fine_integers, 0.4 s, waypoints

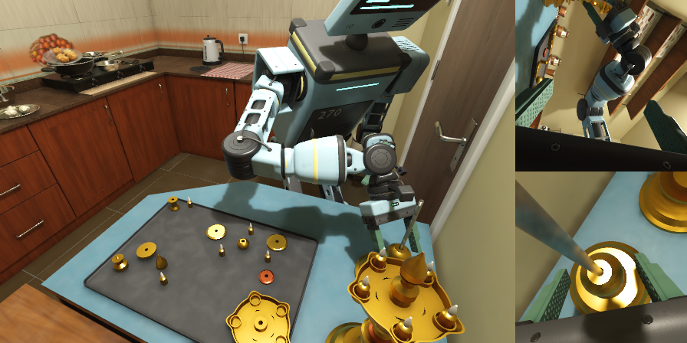R 621 -207 104, 64 -4 -77, -7 -100 -1, 78. L 348 -37 121, 53 -82 21, 2 26 96, 110. Base. Camera 858 -633 578, -77 31 -56, 38 93 -1
62129,-20726,10364,29395,-1042,10608,7786,34770,-3679,12149,12741,4927,3529,11000,0,0,0

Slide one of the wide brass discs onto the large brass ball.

56978,-21209,13943,29219,-1735,10542,7786,34770,-3679,12156,12741,4926,3530,11000,-12,-2,0
